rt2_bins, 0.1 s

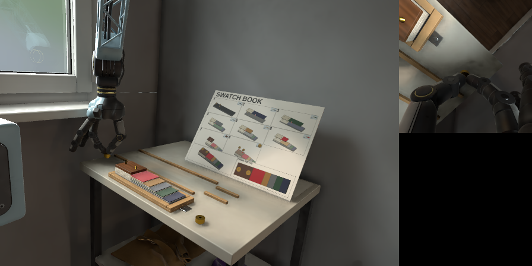R 681 393 857, 0 0 -100, -49 87 0, 0, tips 0 -11 176, 30 102 174, 0 11 179, -30 100 174. Camera 70 -338 1158, 83 50 -24, 53 -84 9

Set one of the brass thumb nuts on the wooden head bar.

0 125 119 133 128 128 159 255 128 128 128 128 128 128 128 128 128 128 128 128
